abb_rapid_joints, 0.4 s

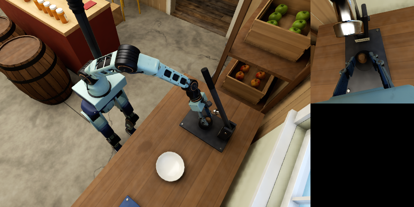R joints -7 47 27 93 -72 28 75, 667 253 92, 54 7 -84, 12 -99 0, 52. Torso joints 441. Camera 716 -279 1047, -33 39 -86, 80 60 -3
MoveAbsJ [-6.8,46.6,27.0,92.6,-72.1,27.9,75.0], vmax, fine, tool0;
g_MoveTo 52.4;
Set_torso [441.3];

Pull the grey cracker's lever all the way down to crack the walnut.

MoveAbsJ [-5.1,38.2,29.7,99.4,-67.9,29.3,73.7], vmax, fine, tool0;
g_MoveTo 60.4;
